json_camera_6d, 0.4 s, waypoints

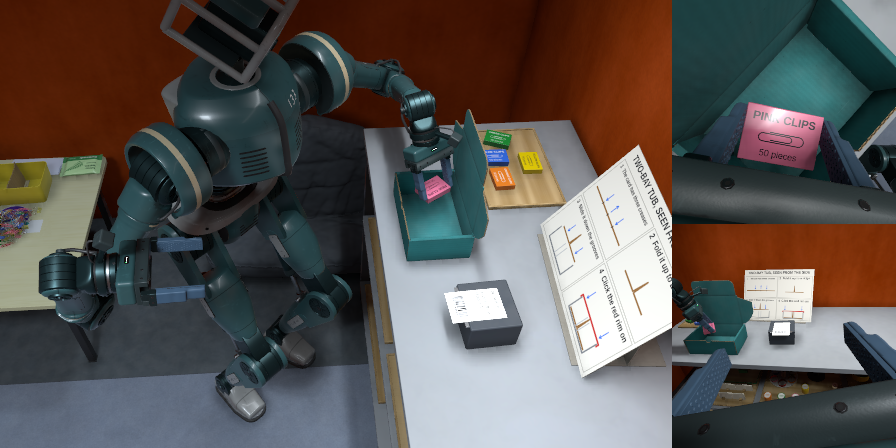R -228 70 1040, 98 -6 21, 20 59 -78, 110. L 238 -85 1524, 25 86 44, -82 43 -38, 69. Base. Camera 1972, 0 -67 -74
{"right": {"position": [-0.228, 0.070, 1.040], "rotation": [0.075, -0.803, -0.592, 0.201, 0.593, -0.780], "gripper": 0.110}, "left": {"position": [0.238, -0.085, 1.524], "rotation": [0.519, 0.264, -0.813, -0.818, 0.428, -0.384], "gripper": 0.069}, "base": [0.000, 0.000, 0.000]}

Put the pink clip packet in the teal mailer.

{"right": {"position": [-0.228, 0.069, 1.040], "rotation": [0.075, -0.803, -0.591, 0.201, 0.593, -0.780], "gripper": 0.110}, "left": {"position": [0.237, -0.043, 1.574], "rotation": [0.513, 0.267, -0.816, -0.823, 0.424, -0.379], "gripper": 0.064}, "base": [0.000, 0.000, 0.000]}
